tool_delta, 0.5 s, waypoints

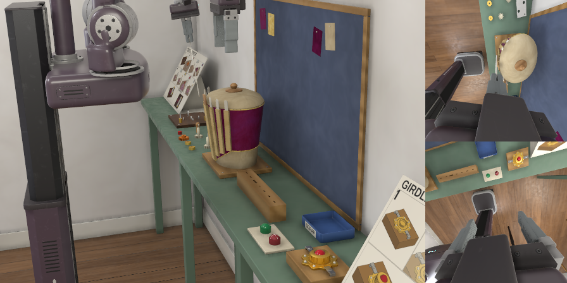R 24 201 1415, 0 100 0, 22 0 -98, 94. L -89 271 2080, 12 99 -3, 99 -12 0, 1. Base. Camera 726, -1 30 96, 100 3 0

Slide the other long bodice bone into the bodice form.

R500499500 L499516517500500499499 B500500500
